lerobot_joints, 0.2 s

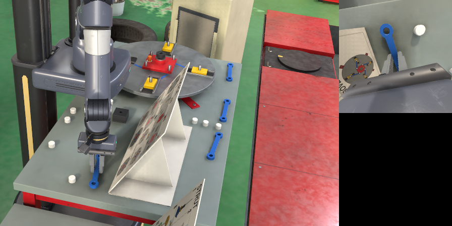R joints 70 57 100 0 23 11, 199 -373 21, 0 -1 -100, -99 -16 0, 15. Torso joints 584. Base. Camera 546 -1459 1011, -11 82 -56, 98 19 9
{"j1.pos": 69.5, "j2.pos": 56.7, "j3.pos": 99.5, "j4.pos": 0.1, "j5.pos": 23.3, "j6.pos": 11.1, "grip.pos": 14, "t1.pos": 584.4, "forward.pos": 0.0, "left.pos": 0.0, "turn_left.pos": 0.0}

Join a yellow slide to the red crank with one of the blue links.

{"j1.pos": 69.6, "j2.pos": 53.1, "j3.pos": 100.4, "j4.pos": 0.1, "j5.pos": 26.1, "j6.pos": 11.0, "grip.pos": 0, "t1.pos": 584.6, "forward.pos": 0.1, "left.pos": 0.0, "turn_left.pos": 0.0}
